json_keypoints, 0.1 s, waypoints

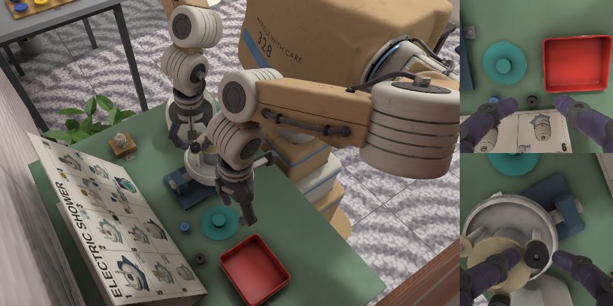R 342 -3 161, 0 0 -100, 87 -49 0, 30, tips 0 -23 146, 0 23 147. L 370 202 186, 0 0 -100, 0 100 0, 34, tips 0 26 146, 0 -25 146. Base. Camera 565 477 831, -33 -49 -80, -83 56 0
{"right": {"points": [342.2, -3.3, 281.0, 320.7, 9.1, 161.0, 363.9, -15.3, 161.1], "thumb": [0.0, -23.4, 146.4], "index": [0.0, 22.8, 146.5]}, "left": {"points": [370.0, 201.9, 305.9, 370.1, 229.1, 185.9, 369.8, 174.6, 185.9], "thumb": [0.0, 25.8, 145.8], "index": [0.0, -25.3, 146.4]}, "base": [0.0, 0.0, 0.000]}

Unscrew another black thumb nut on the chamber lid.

{"right": {"points": [343.2, -3.4, 282.6, 339.9, 21.4, 162.6, 346.4, -28.0, 162.6], "thumb": [0.0, -23.1, 146.3], "index": [0.0, 22.5, 146.4]}, "left": {"points": [370.9, 201.4, 305.3, 370.4, 229.4, 185.5, 370.5, 174.7, 185.2], "thumb": [0.0, 24.8, 145.7], "index": [0.0, -25.5, 146.3]}, "base": [0.4, 0.0, 0.000]}
